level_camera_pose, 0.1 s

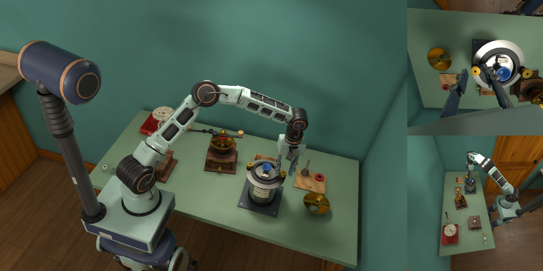R 342 1059 922, -1 100 0, -100 -1 2, 42. Base. Camera 1274, 0 68 73, 100 -1 0
R585765481499600500400499502042 B500500500

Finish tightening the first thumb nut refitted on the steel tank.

R585757480499600500400499502042
